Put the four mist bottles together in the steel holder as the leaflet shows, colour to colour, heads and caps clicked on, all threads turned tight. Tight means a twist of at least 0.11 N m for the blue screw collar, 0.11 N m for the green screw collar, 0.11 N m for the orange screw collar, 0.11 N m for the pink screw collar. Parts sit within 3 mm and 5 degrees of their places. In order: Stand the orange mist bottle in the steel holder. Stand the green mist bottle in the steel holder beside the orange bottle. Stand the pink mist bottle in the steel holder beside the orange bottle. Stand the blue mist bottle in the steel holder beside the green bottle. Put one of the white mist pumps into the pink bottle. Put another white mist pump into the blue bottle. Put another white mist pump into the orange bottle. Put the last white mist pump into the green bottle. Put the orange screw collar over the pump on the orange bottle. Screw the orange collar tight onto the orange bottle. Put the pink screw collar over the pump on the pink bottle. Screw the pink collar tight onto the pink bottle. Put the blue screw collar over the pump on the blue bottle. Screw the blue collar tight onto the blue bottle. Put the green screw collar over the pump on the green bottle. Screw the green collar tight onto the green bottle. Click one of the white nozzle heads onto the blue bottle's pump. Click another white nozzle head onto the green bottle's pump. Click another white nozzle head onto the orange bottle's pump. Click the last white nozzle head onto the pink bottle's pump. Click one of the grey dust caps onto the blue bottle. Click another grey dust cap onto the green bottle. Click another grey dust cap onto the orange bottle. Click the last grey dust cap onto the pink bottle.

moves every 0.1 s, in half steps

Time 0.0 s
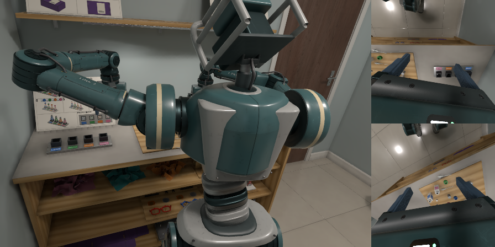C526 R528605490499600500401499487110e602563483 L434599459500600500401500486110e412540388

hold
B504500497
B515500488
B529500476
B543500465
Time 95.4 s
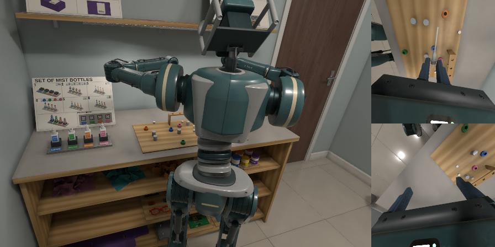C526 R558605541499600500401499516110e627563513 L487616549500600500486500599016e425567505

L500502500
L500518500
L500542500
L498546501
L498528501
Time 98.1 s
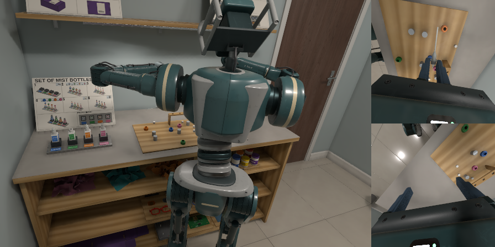C526 R558605541499600500401499516110e627563513 L471623542502599513471488595016e414568485

L381498449526466489500
L376498446527466487500e487482301
L374498446527466487500
L376496446527466485500
L374496446526466483500
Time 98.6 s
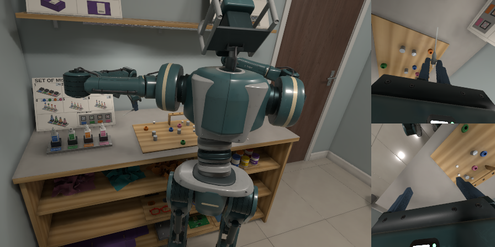C526 R558605541499600500401499516110e627563513 L439622528505592538442472576016e414563435

L374494446528466480500e560518366
L374496446527468478500e560534391
L374496446527470476500e556548415
L372494445527470476500e547560444
L374494444526472474500
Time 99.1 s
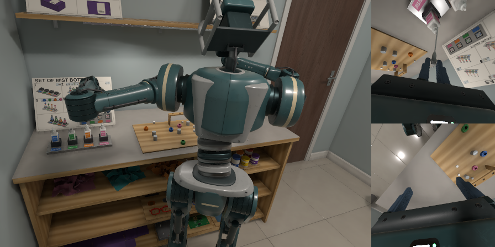C526 R558605541499600500401499517110e627563513 L406621513508578562417470548016e429573409

L376494446526474472500
L381496449524476473500
L390494452522480474500
L404496457519484476500
L420500465516486481500
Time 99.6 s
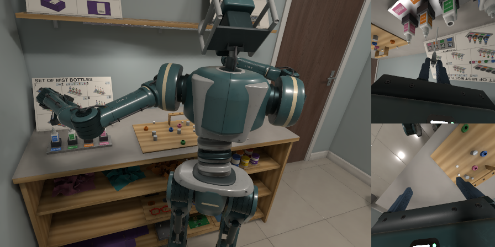C526 R558605541499600500401499516110e627563513 L376620499511560579405485525016e430586410

L442508476511490487500
L465512486506494492500
L481512492503496497500
L491506496
L496502499
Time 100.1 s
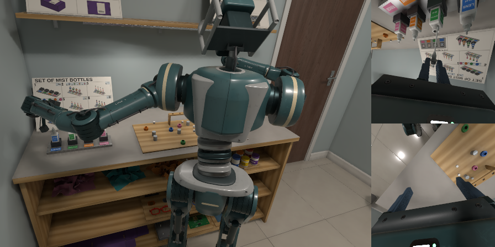C526 R558605541499600500401499517110e627563513 L367622495511554583402490519016e428589414

hold
hold
hold
L500500500499500498500
hold
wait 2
